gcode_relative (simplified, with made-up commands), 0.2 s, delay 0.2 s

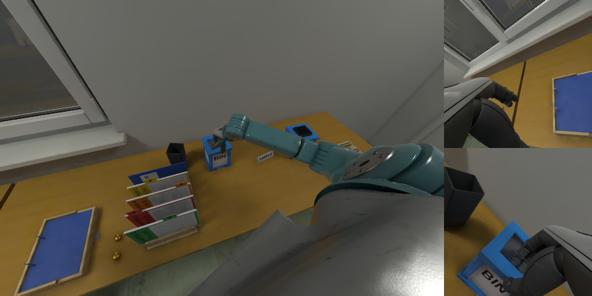R 499 -348 134, 0 0 -100, 97 -25 0, 19, tips 15 29 124, 21 63 126, 4 63 125. L 438 374 273, 0 0 -100, -95 -31 0, 96, tips 15 12 123, 21 -106 124, 4 -106 125. Base. Head -39 47. Camera 119 -50 655, 53 -43 -73, -63 -78 0

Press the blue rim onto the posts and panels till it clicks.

T1 G91 G1 X1.2 Y-0.5 Z2.2 A0.0 B0.0 C0.0 S3.7
